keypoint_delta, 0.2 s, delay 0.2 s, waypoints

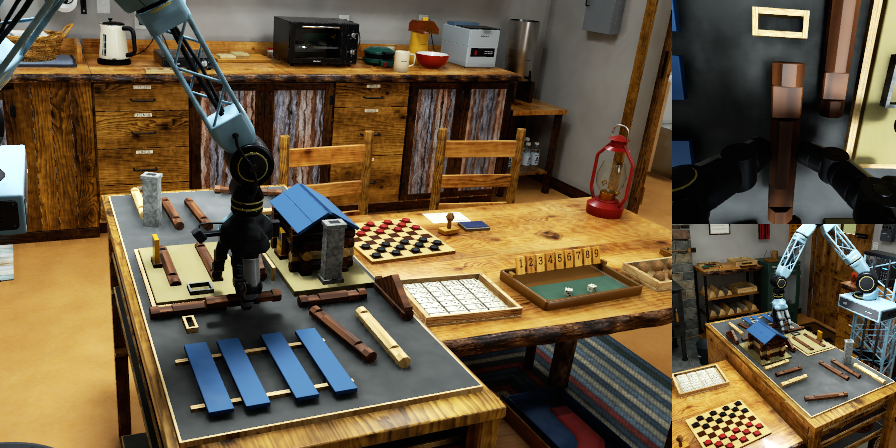R -140 636 1250, -2 100 5, -37 -5 93, 17, tips 0 -22 175, 30 100 174, 0 19 177, -30 100 174. Camera 1564, 2 36 93, 100 -7 0

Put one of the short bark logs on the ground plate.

R451470558494500513504502487t500524490i500499500m500465482r500499500
